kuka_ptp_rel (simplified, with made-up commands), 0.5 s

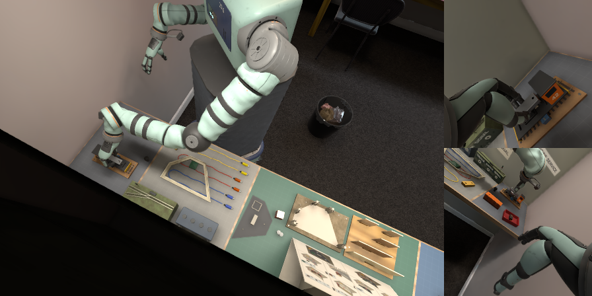R joints -18 15 -13 142 44 -94 20, 283 -182 123, 0 0 -100, 90 43 0, 81, tips 13 -10 103, 18 89 104, 3 90 105. L joints 48 17 -48 68 37 -101 120, 569 134 63, 0 0 -100, -78 -63 0, 15, tips 14 -24 104, 18 -52 105, 3 -52 105. Torso joints 272. Base. Camera 370 576 932, -21 -34 -92, -91 41 6

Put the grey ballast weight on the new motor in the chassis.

L: PTP_REL {A1 0.00, A2 -0.20, A3 -0.21, A4 -0.66, A5 -0.38, A6 0.72, A7 -0.13}
L: GRIP(19.7)
L: SET_thumb({thumb_x -1.3, thumb_y 18.2, thumb_z 4.9})
L: SET_index({index_x 0.4, index_y -12.3, index_z 3.7})
L: SET_middle({middle_x -0.3, middle_y -7.6, middle_z 1.8})
